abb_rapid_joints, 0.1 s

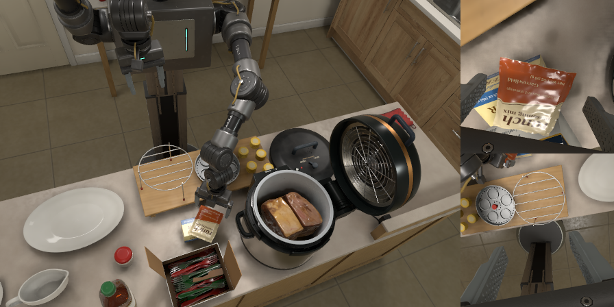R joints 151 9 -117 90 -70 57 161, 471 -89 584, 7 6 -100, 14 -99 -5, 70. L joints 91 -1 -128 55 -51 18 119, 662 77 114, 12 -8 -99, 57 82 0, 110. Torso joints 928. Base. Camera 1152 -90 1245, -52 21 -82, 24 97 10
T_ROB_R: MoveAbsJ [150.8,8.7,-117.1,89.5,-70.5,56.8,160.5], vmax, fine, tool0;
T_ROB_R: g_MoveTo 70.3;
T_ROB_L: MoveAbsJ [91.3,-1.2,-127.6,54.7,-50.9,17.9,119.4], vmax, fine, tool0;
T_ROB_L: g_MoveTo 110.0;
Set_torso [928.0];
Set_base [0.0,0.0,0.0];

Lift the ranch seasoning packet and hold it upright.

T_ROB_R: MoveAbsJ [150.7,8.7,-117.2,89.5,-70.5,56.8,160.5], vmax, fine, tool0;
T_ROB_L: MoveAbsJ [91.2,-1.2,-127.7,54.5,-50.8,18.0,119.2], vmax, fine, tool0;
Set_base [0.1,0.0,0.0];
